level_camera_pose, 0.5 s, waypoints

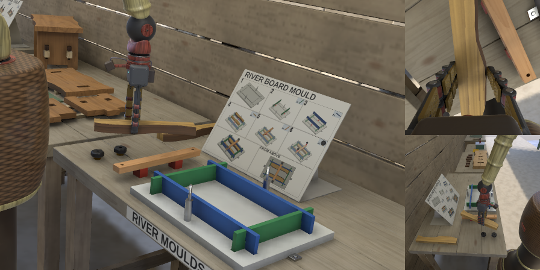R -150 505 1533, -1 100 0, 22 0 -98, 53. Base. Camera 1464, 3 32 95, 99 -10 0
R463626633499600500522500402053 B500500500

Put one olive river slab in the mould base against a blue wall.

R495627606500600500466500406041
